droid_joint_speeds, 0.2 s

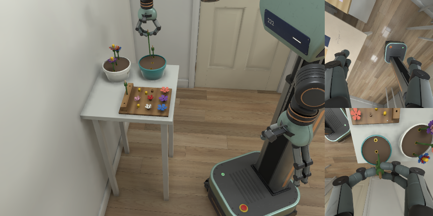R joints 12 59 91 59 -103 27, 447 -537 240, 0 -2 -100, 90 -44 1, 6, tips 0 -13 129, 12 11 131, -12 11 131. L joints -14 119 130 -76 61 -50, 370 360 337, 0 0 -100, 0 -100 0, 126, tips 0 75 145, 12 -74 147, -12 -74 147. Torso joints 844. Base. Camera 794 662 931, -23 -68 -69, -94 34 -2

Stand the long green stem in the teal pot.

[-0.39, 0.16, 0.12, 0.17, 0.34, 0.11, 1.00, 0.000, 0.000, 0.000, 0.000, 0.000, 0.000, 0.000, 0.000, 0.000, -0.02, 0.04, -0.01, 0.02, -0.03, -0.01, 0.00, 0.000, 0.000, 0.000, 0.000, 0.000, 0.000, 0.000, 0.000, 0.000, 0.000, 0.000, 0.000, 0.00]
